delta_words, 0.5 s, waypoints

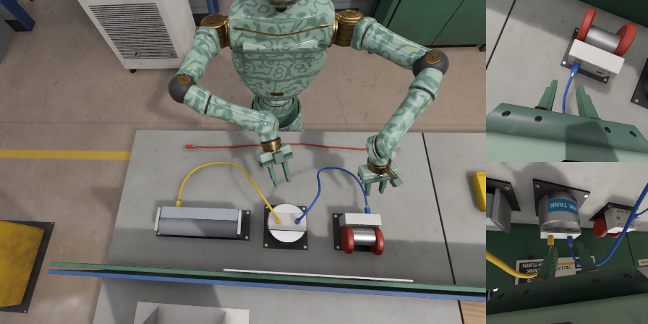R 61 907 291, 25 61 -75, 92 10 39, 36. L 388 964 264, 15 90 -41, -99 10 -13, 36. Base. Camera 1104, -8 92 37, 100 8 0

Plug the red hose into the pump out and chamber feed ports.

R left 83 up 7 away 76 tipaway 18 ccw 18 tipleft 23 L right 39 up 34 away 80 tipnear 1 ccw 28 tipleft 1 B500500500
